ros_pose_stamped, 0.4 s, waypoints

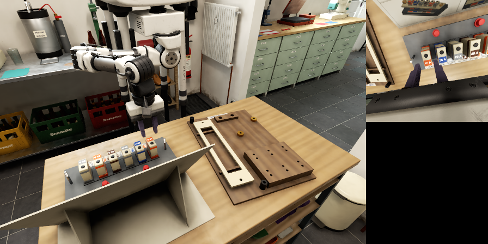R 579 -254 148, 0 0 -100, -6 -100 0, 33. Base. Camera 1094 -418 579, -69 41 -60, 51 86 -1
pose: {position: {x: 0.5793, y: -0.2536, z: 0.1480}, orientation: {x: -1.000, y: 0.030, z: 0.000, w: 0.002}}
gripper: {position: 0.0330}
base: {forward: 0.0000, left: 0.0000, turn_left: 0.000}

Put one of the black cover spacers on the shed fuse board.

pose: {position: {x: 0.5797, y: -0.2534, z: 0.1585}, orientation: {x: -1.000, y: 0.029, z: 0.002, w: 0.003}}
base: {forward: -0.0001, left: -0.0001, turn_left: 0.000}
